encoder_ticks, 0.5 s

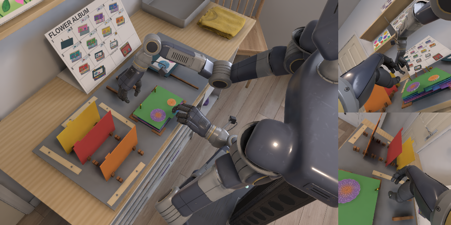R joints -9 52 -17 58 40 -82 -44, 577 56 104, 0 0 -100, 32 95 0, 30, tips 15 24 124, 24 69 126, 6 69 126, -10 40 66, -21 40 59. L joints 46 34 -145 111 -77 -102 96, 369 38 137, 86 -1 -50, -50 0 -86, 16, tips 15 -31 125, 23 -63 126, 6 -62 125, -10 -40 66, -21 -39 59. Torso joints 601. Base. Camera 161 547 941, 24 -51 -83, -85 -53 7
1940,2636,1851,2713,2507,1120,1547,30,15,24,124,24,69,126,6,69,126,-10,40,66,-21,40,59,2571,2432,400,3315,1174,892,3138,16,15,-31,125,23,-63,126,6,-62,125,-10,-40,66,-21,-39,59,601,0,0,2048

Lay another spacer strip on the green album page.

1837,2779,1855,2398,2592,1195,1334,30,15,25,124,24,69,126,6,69,126,-10,40,65,-21,40,60,2678,2494,606,3628,1535,972,2857,16,15,-32,125,23,-63,126,6,-62,125,-10,-40,66,-21,-39,59,601,0,0,2048
